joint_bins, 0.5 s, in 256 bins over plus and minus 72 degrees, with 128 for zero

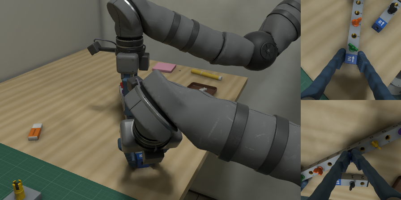R joints 46 -17 10 69 99 148 132, 631 -147 844, 0 0 -100, -26 -97 0, 4. L joints 45 13 -35 68 95 -101 -28, 624 24 820, 2 -58 -81, -100 -4 0, 24. Camera 686 507 1207, -14 -88 -46, -99 15 1

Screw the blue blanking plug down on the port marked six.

128 129 126 128 130 129 172 56 128 128 128 128 128 128 128 0
